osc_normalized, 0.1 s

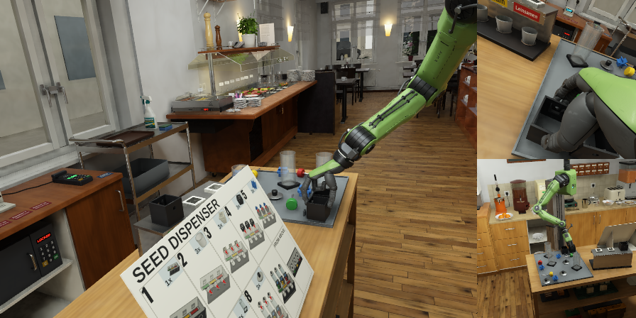R 337 -397 58, 19 17 -97, 68 -74 1, 51, tips 15 13 124, 24 79 125, 6 79 125, -10 40 62. Base. Camera 833 434 519, -28 -91 -30, -95 31 -8

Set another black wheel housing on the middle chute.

[0.001, -0.007, 0.086, -0.006, -0.007, -0.007, 0.25, 0.000, 0.000, 0.000, 0.000, 0.000, 0.000, 0.000, 0.000, 0.000, 0.000, 0.000, -0.009, 0.000, 0.000, 0.000]
